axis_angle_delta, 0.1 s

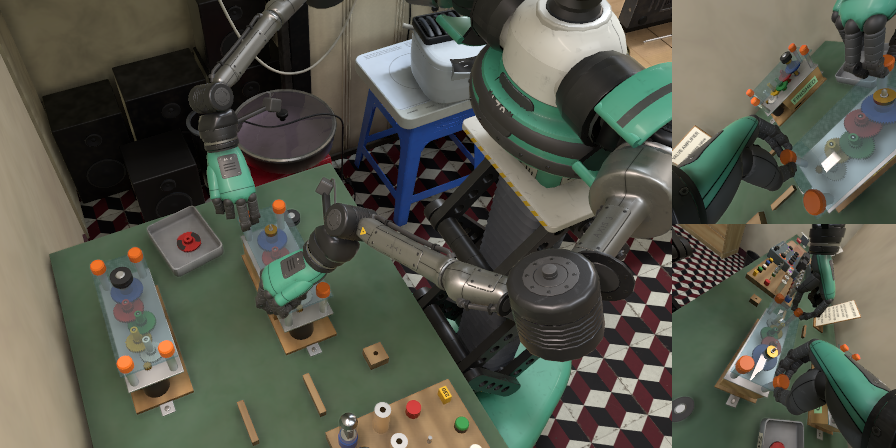R 491 -168 142, 0 -1 -100, 9 100 -1, 14, tips 14 33 124, 24 60 124, 6 63 124, -10 40 60, -21 40 54. L 491 39 142, -1 0 -100, -98 20 1, 15, tips 18 -32 124, 23 -64 126, 6 -61 124, -9 -40 61, -21 -40 55. Base. Camera 664 626 1085, -26 -58 -77, -91 41 0

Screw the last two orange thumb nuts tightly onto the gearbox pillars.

right position: -0.3 0.0 0.1; rotation: 0.02 -0.01 -1.00 22.0; gripper: 0.0; thumb: 0.5 2.4 -0.9; index: -0.2 -1.0 -0.3; middle: -0.1 -1.3 -0.5; ring: 0.0 0.1 -0.3; little: 0.0 0.1 -0.2
left position: -0.2 0.1 0.0; rotation: -0.02 0.01 -1.00 24.0; gripper: 0.0; thumb: -0.1 -2.3 -0.9; index: -0.2 1.5 -0.5; middle: 0.0 0.9 -0.4; ring: -0.1 0.0 -0.3; little: 0.0 0.0 -0.2
base: 0.0 0.0 0.0
